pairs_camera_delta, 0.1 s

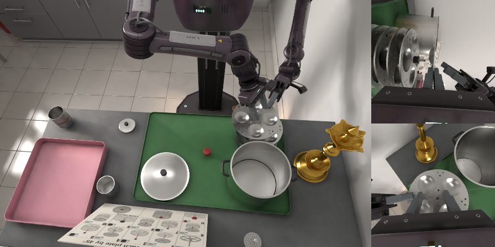R 278 -45 891, 44 68 58, -64 70 -33, 50. L 332 -70 952, -54 76 -37, -8 -48 -88, 2. Base. Camera 996, -7 -48 -88

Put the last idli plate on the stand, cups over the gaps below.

R: position x=+20 y=-2 z=+1 rotation rx=-0.3 ry=-1.1 rz=-3.0 | L: position x=+26 y=+6 z=+0 rotation rx=-0.2 ry=-0.1 rz=-0.2 grip=-2 | base forward=+0 left=+0 turn_left=+0.0
